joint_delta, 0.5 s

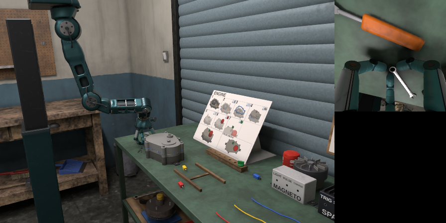R joints 14 5 82 40 -91 83, 405 -11 0, 0 0 -100, -14 -99 0, 25, tips 0 -18 136, 21 12 136, -17 10 137. Torso joints 833. Base. Camera -109 -1333 520, 44 87 -24, 89 -46 -5

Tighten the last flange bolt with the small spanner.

R500500500500500500516t500490501i503503501m492505500 B500500500
